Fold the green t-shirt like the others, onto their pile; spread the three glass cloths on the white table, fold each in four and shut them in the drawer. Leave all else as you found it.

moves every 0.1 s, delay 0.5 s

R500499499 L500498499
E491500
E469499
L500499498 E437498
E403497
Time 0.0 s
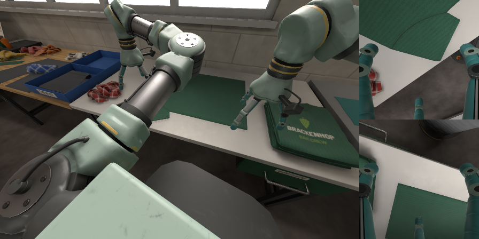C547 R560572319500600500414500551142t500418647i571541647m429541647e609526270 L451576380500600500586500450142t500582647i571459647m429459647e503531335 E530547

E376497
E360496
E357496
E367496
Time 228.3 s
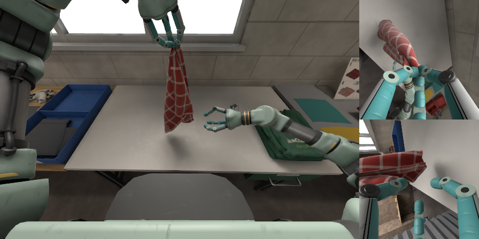C549 R534613348413542526521579442047t500468646i527515646m473516646e630581276 L493529353523588541486461591000t500505647i502495645m488494648e422515315 E500549

R472512501
R465511499
R462510498
R465509499500500500500
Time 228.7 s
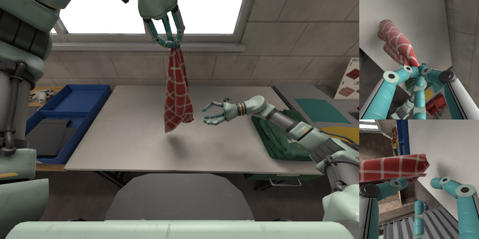C549 R533616358407535505528581448047t500468646i527515646m473516646e617588290 L493529353523588541486461591000t500505647i502495645m488494648e422515314 E500549

R471507499
R481504499 L499499499
hold
R496499498
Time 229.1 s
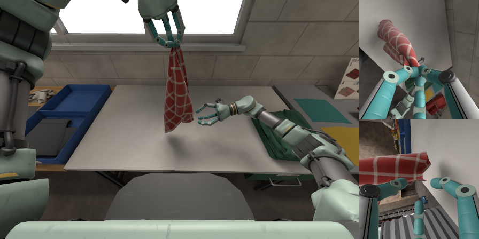C549 R525619358406534500530582450047t500468646i527515646m473516646e611590294 L493529353523588541486461591000t500505647i502495645m488494648e422515314 E500549

hold
hold
hold
R497499499t500505500i496498500m503498500
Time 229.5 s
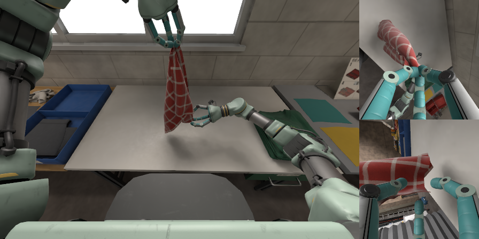C549 R517622358406534499530582450047t500468646i527515646m473516646e607593297 L493529353523588541486461591000t500505647i502495645m488494648e422515314 E500549

R496500499
Rm503498500
R497499499t500505500i496498500m503498500
Ri496498500m503498500
Rt500505500i496498500m503498500
Rt500505500i496498500m503498500
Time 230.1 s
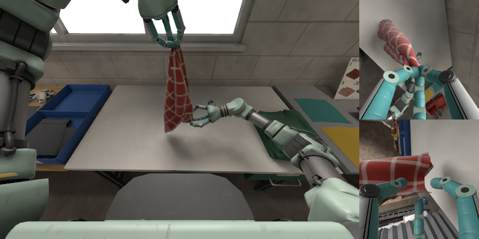C549 R516622358406534500530582450043t500471646i525515646m474515646e606594297 L493529353523588541486461591000t500505647i502495645m488494648e422515315 E500549

Rt500505500i496498500m503498500
Rt500505500i496498500m503498500
Rt500505500i496498500m503498500
Rt500505500i496498500m503498500
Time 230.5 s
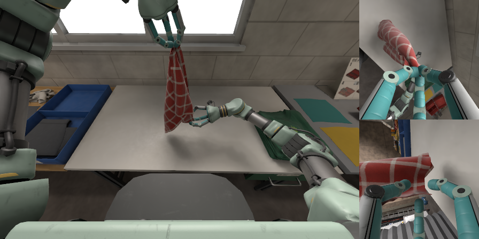C549 R515622358406534500530582450035t500476646i522513646m477513646e606594297 L493529353523588541486461591000t500505647i502495645m488494648e422515315 E500549

Rt500505500i496497500m503498500
Rt500505500i496497500m504498500
Rt500505500i496497500
Rt500505500i496498500m504498500
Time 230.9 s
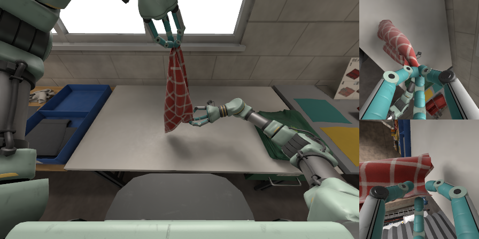C549 R515622358406534500530582450025t500482646i517510646m480511646e605594297 L493529353523588541486461591000t500505647i502495645m488494648e422515315 E500549

Rt500505500i496498500m504498500
Rt500505500i496498500
Rt500505500i496497500m504498500
Rt500505500i495497500m504498500
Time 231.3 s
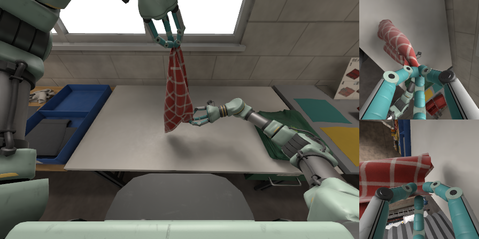C549 R515622358406534500530582450014t500488646i513507647m484509646e605594297 L493529353523588541486461591000t500505647i502495645m488494648e422515315 E500549

Rt500506499i495496499m504497500
Rt500505499i494496499m505496500
Ri493496498m506496499
Rm505496498
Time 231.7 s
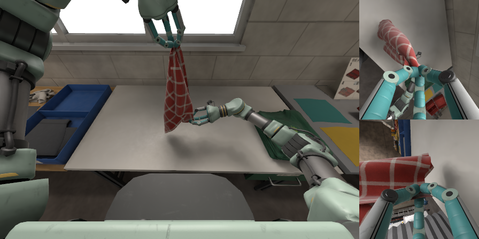C549 R515622358406534500530582450004t500494647i509505647m488507646e605594297 L493529353523588541486461591000t500505647i502495645m488494648e422515315 E500549

Rt500518490i480488486m519488487
Rt500529480i467480470m533480472
Rt500537469i459475453m541475456
R501497499500500499500m540476458 L497499499500501501500
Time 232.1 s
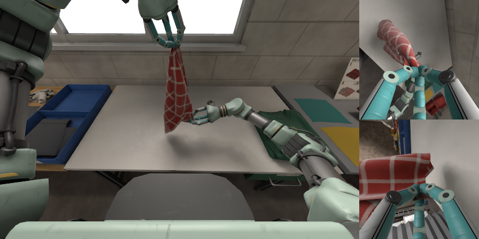C549 R515622358406534500530582450001t500495649i507504649m489507648e606594297 L493529353523588541486461591000t500505647i502495645m488494648e422515315 E500549

R503494500501501497500t500535471 L493499501501503502500
R507488502502502494500i462473455 L487499504501507505500
R513482505505503490500 L480500507502511507500
R517477506506504487500 L476501508503514509500
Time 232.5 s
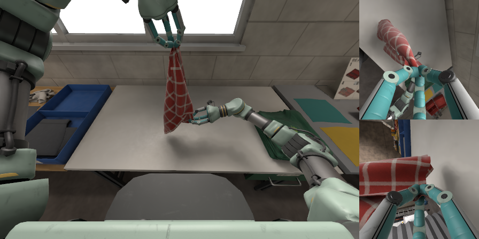C549 R515622358406534500530582450000t500496648i505505649m491506648e606594297 L493529353523588541486461591000t500505647i502495645m488494648e422515315 E500549

R520473507506504485500 L474502509504515511500
R520472507506504485500 L474503509504515511500
R519472508506504485500 L475504510504515512500
R518473508506505485500 L475505510503516512500i468522464
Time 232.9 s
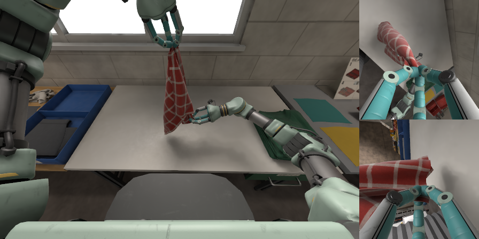C549 R516621359407536501531581451000t500498647i503507648m490505648e607592297 L492529354522588541490460591000t500505647i502495645m488494648e422515315 E500549

R517471509507505485500t500532474 L476507510503516512500e492511501
R516472507506504484500i466469457 L476508511503516511500e491511501
R516473507506504484500t500528476i472469461m541485461 L476509510504516511500e490510500
R516473507507504484500i475470464 L477510510504516511500e490511500
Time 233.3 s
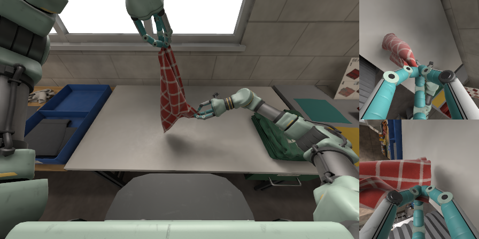C549 R523614361413549507541579454000t500499647i503507648m490505648e612583298 L484530357519589541509457590000t500505647i502495645m488495648e419518315 E500549

R516474507507505485500i477471466m539490465 L478511509504516511500e489513500
R515474508507505485500t500523480i483474472m537494469 L478513510504516511500e490514501
R513474508506505485500t500520482i484476474m534498474 L480514510504516512500e492515502
R512475508506504485500 L480516510504516512500
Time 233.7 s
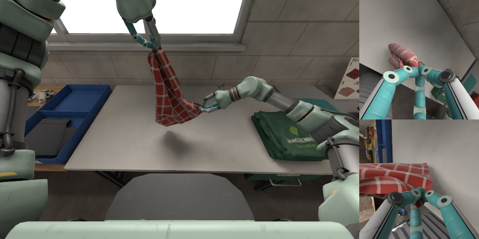C549 R529606365423562515552574457003t500504644i490510643m490496645e616572298 L477533361515590541530457585000t500505647i502495644m488495648e415520315 E500549

R511475508506504484500t500517483m535499471 L481518510504516512500
R510475507506504484500 L482520510504515511500
R509475507506504484500t500517484 L484522510503515511500e495524504
R508475507507505485500 L485523510503515511500e494525503
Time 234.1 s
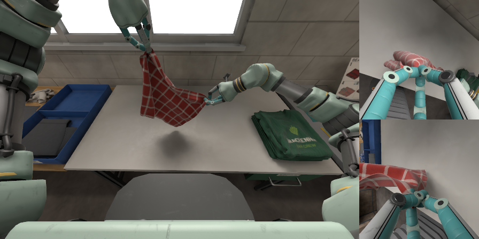C549 R535598368436573524562567459014t500511640i483506637m495485639e618562299 L470536365511590542550458576000t500505647i502495644m488495648e411523314 E500549

R507476508507505485500 L486524510504516511500e495525503
R506476508507505485500t500517483 L487526509504516512500e498532505
R505477508506504484500i484475474 L488527509504516512500e499535505
R504477508506504484500 L489528510504516511500
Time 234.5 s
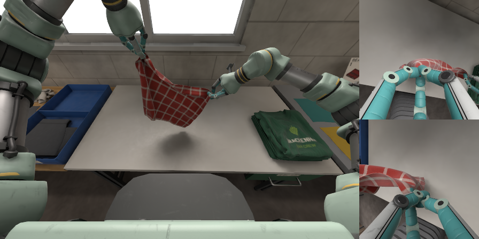C549 R539591371450581532571559460016t500513640i483506637m494484640e617552301 L464543368507589544568463563000t500505647i502495644m487496648e409530315 E500549

R502477508506504484500 L491529510504516511500
R500477507506505485500 L492530510503516511500
R499478507507505485500 L493530510504516512500
R499479507506504486500 L494529509503515511500
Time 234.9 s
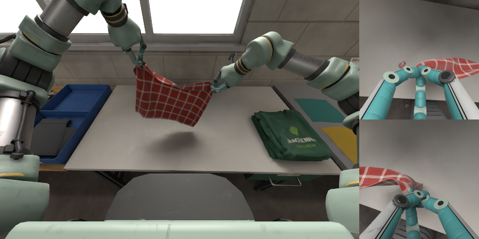C549 R543584374466585540578549461016t500512640i483506637m494484640e614543303 L459551372504588547582471549000t500505647i501495644m487496648e406537315 E500549

R499482506505503487500i485475473 L496525507503512509500
R499486504504503490500 L498518505502509507500
L499510502
hold
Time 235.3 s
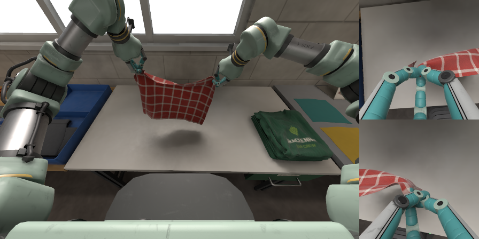C549 R544577377483587547583538460017t500513640i482506637m494484640e609534305 L456561376501587550593480532000t500505647i501495644m487497648e406549316 E500549

hold
hold
hold
hold
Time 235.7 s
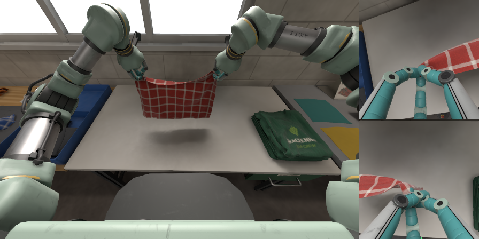C549 R544571380498585552586528458016t500512640i482506637m494484640e603527307 L454569379500585552598490518000t500504647i501495644m487497648e407560317 E500549

L501499498
L502498499
hold
Rm535499471
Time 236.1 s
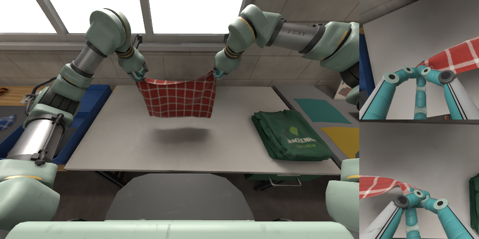C549 R544571380500585553587526458017t500513640i482506637m494484640e602526308 L454571380499585553598491516000t500504647i501495644m487497648e407561317 E500549

L500498498
hold
hold
hold
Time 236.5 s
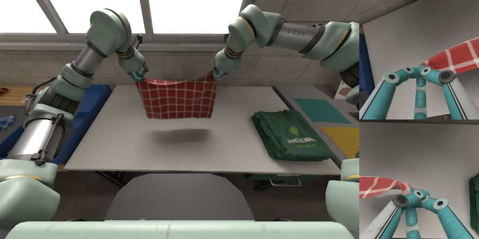C549 R544571380500585553587526458016t500512640i482506637m494484640e602526308 L454571380499585553598491516000t500504647i501495644m487497648e407561317 E500549

hold
hold
hold
hold
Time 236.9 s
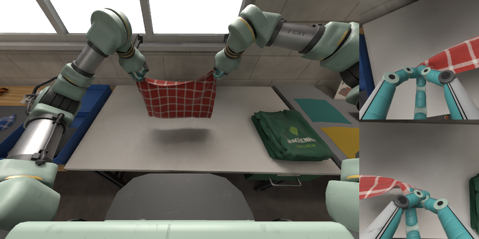C549 R544571380500585553587527458017t500513640i482506637m494484640e602526308 L455571380499585553598491516000t500504647i501495644m487497648e408561317 E500549

hold
hold
hold
hold
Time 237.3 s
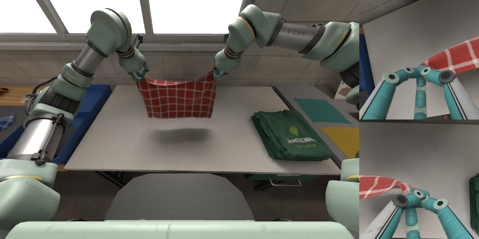C549 R544571380500585553587527458016t500512640i482506637m494483640e602526308 L455571380499585553598491516000t500504647i501495644m487497648e408561317 E500549

hold
hold
hold
hold
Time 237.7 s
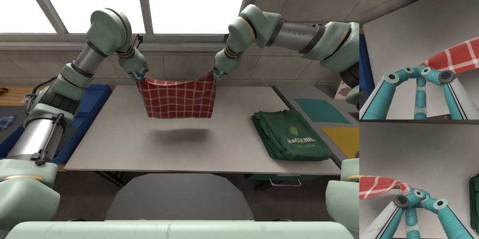C549 R544571380500585553587527458017t500513640i482506637m494483640e602526308 L455571380499585553598491516000t500504647i501495644m487497648e408561317 E500549

hold
hold
hold
hold
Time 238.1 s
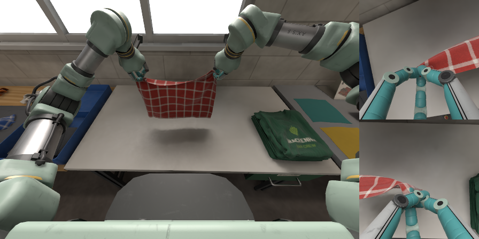C549 R544571380500585553587527458016t500512640i482506637m494483640e602526308 L455571380499585553598491516000t500504647i501495644m487497648e408561317 E500549

hold
hold
hold
hold
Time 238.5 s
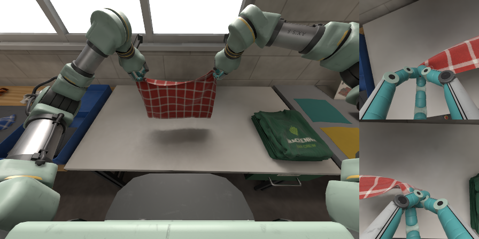C549 R544571380500585553587527458017t500513639i482506637m494483640e602526308 L455571380499585553598491516000t500504647i501495644m487497648e408561317 E500549

Ri485476474
hold
hold
R500499505 L500499505501499499500
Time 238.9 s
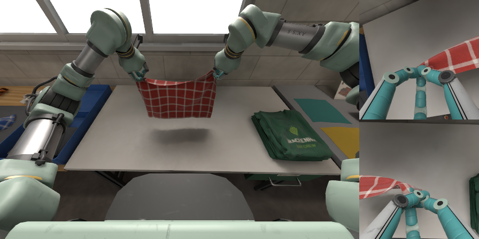C549 R544571380500585553587527458016t500512640i482505637m494483640e602526308 L455571380499585553598491516000t500504647i501495644m487497648e408561317 E500549

R500499513 L500499513501497497500
R500500524 L499500524501494495500
R500502532501500500500 L499501532501491494500e528514509
R501503537 L499503537501488493500
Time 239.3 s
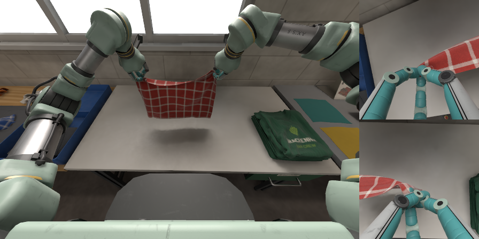C549 R544571380500585553587527458017t500513639i482505637m494483640e602526308 L455571380499585553598491516000t500504647i501495644m487497648e408561317 E500549

R501504539502500500500 L499504538502487492500
R501505538 L499506537502485491500
R500507535503500500500 L499507535502484490500
R500510528 L499510527502483490500
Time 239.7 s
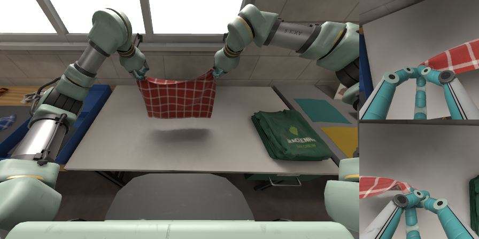C549 R544571384500585553587526458017t500512640i482505637m494483640e600527309 L455571384500585553598489518000t500504647i501495644m487497648e410563318 E500549

R500514519 L499514518502484490500
R500522507 L500522506502488493500
R500530497 L500529497501494496500
R500535490500500500500 L500535490
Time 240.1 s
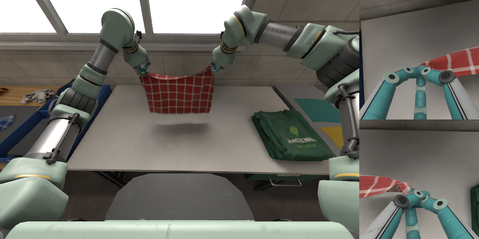C549 R545572396500584554587527458017t500513639i482505637m494483640e594529313 L454572396500584554593480531000t500505647i501495644m487497648e419565320 E500549

R500537486499500500500 L499537486499500500500
R500536482498500500500 L500536482498503501500
R500534478497500500500 L500534478497505503500e493527490
R500532474496500500500 L500532474496506504500e492526489
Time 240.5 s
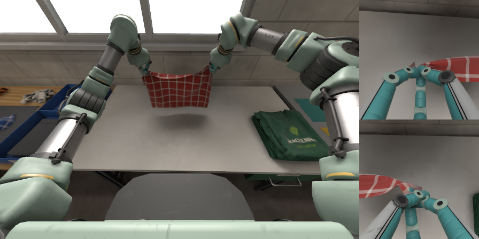C549 R545577404500583555587528458017t500513640i482505637m494483640e589533316 L454577404499584555583470547000t500505647i501495644m487496648e424567321 E500549

R500530471496500500500 L500530471496506504500
R500528469 L500528469496506503500
R500528468497500500500 L500527468497506503500
R500527468497500500500 L500527467497505502500
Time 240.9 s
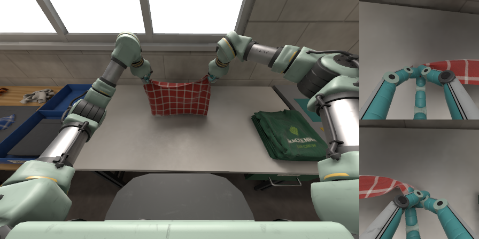C549 R545589401500584554587527458017t500513639i482505637m494483640e593539316 L454589401500584554583470548000t500505647i501495644m487496648e421576319 E500549

R500526468497500500500t500515486i489477479m533501473 L500527467497505503500
R500526468497500500500t500510490i497481488m524505483 L500526468497505502500
R500526467497500500500i499481490m522506485 L500526468497505503500e490520485
R500526467m522506486 L499526467497505503500e490520484
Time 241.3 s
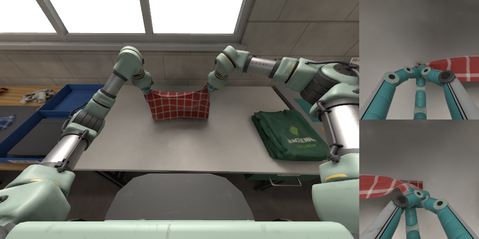C549 R545599393500586551587526457017t500513640i482505637m494483639e597544314 L454599392499586551587475543000t500505647i501495644m487496648e417584314 E500549

R500526467497500500500 L500526467497505503500
R500526467497500500500i498481490 L500525467497505503500
R499526467497500500500 L500526467497505503500
R500527467497500500500 L499526467496505503500
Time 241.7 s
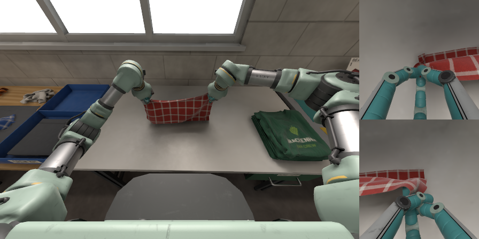C549 R545608383500587549587524456030t500519634i471501627m505479631e602548312 L454609382500587549590479538000t500505647i501495644m487497648e411591309 E500549

R500526468496500500500i499481489 L500527468496506503500
R500527468t500508492 L500526468496506502500e493517482
R500526468496500500500m522506485 L500527468496507502500
R500527468496499500500 L500527468496506502500
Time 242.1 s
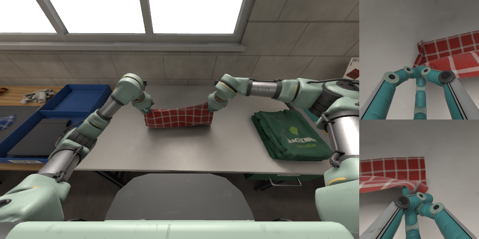C549 R545619371500589545586523455030t500518635i471501627m505478631e606553310 L454619371500589546593483533000t500504647i501495644m487497648e406598303 E500549

R500527468496500500500 L500527468496506503500
R500527468496500500500 L500526468496506503500t500468474
R499526468496500500500 L500526468496507503500
R500526468496500500500t500509491 L500526468496507503500e495516480
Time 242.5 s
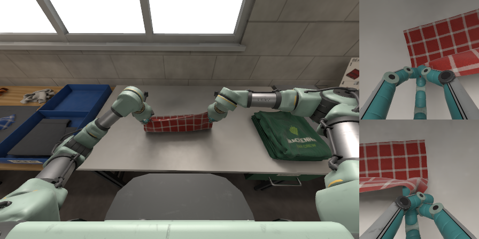C549 R545626362500590543586522455031t500519634i471501627m505478631e607557309 L454627362500591542595487529000t500504647i501495644m487497648e403602298 E500549

R500526467496500500500m522506486 L500525467496507503500
R500524466496500500500 L500524466495508503500
R500523465495500500500 L500523465495509503500
R500520464495499500500t500508492 L500521464495508503500
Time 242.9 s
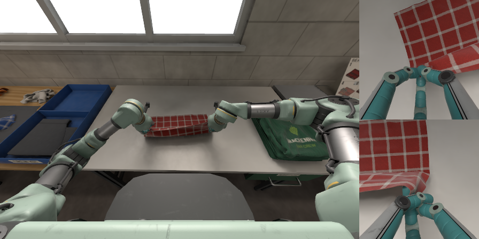C549 R545636352500592539586520454031t500519634i471501627m505478631e609562307 L454636352500592539597491522000t500504646i501495644m487497648e400607292 E500549

R500518463496500500500e500510497 L500518463496507503500
R500516461496500500500e502510496 L500516462496506502500
R500514461496500500500 L500514461496506502500
R500511466496500500500 L499511466496506502500e494507484
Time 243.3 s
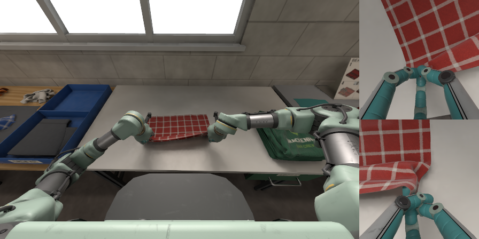C549 R545645342500594535586518453031t500519634i471501627m505478631e610567305 L454645342500594534599495515000t500504646i500495644m487497648e398611286 E500549

R500507473 L500507473497505501500
R500503483498500500500i499482490 L500503483
L500501491
Rt500509491 L500500496499501501500
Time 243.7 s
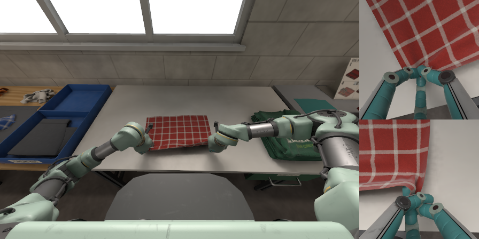C549 R545651330500595530587515452031t500519634i471501627m506478631e611571304 L454651330500595530600498507000t500504646i500494644m487497648e396614280 E500549

L500499498
hold
L500498499500500500500
hold
